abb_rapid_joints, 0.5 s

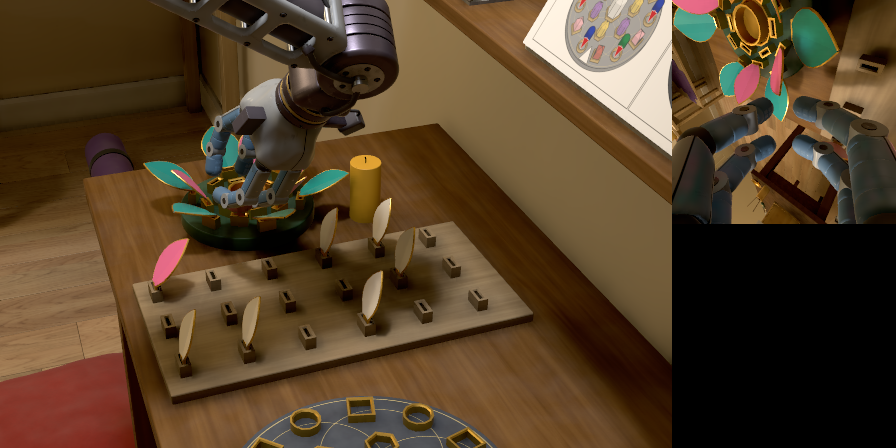R joints 79 29 94 37 77 77, 561 -482 120, 54 34 -77, -82 -2 -58, 15, tips 18 -16 147, 18 15 147, -18 15 147, -18 -15 147. Torso joints 198. Base. Camera -420 -248 678, 80 -29 -52, -34 -94 0
MoveAbsJ [79.3,29.3,94.4,37.4,76.6,77.5], vmax, fine, tool0;
g_MoveTo 14.9;
Set_thumb [18.2,-15.6,146.8];
Set_index [18.4,15.3,146.7];
Set_middle [-18.4,14.9,146.7];
Set_ring [-18.4,-15.3,146.7];
Set_torso [197.8];
Set_base [0.0,0.0,0.0];

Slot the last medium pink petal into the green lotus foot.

MoveAbsJ [70.0,28.4,87.7,12.4,83.7,55.8], vmax, fine, tool0;
Set_thumb [18.2,-15.6,147.3];
Set_index [18.4,15.9,147.0];
Set_middle [-18.4,15.2,146.8];
Set_ring [-18.4,-15.6,146.8];
Set_base [0.0,0.1,0.0];
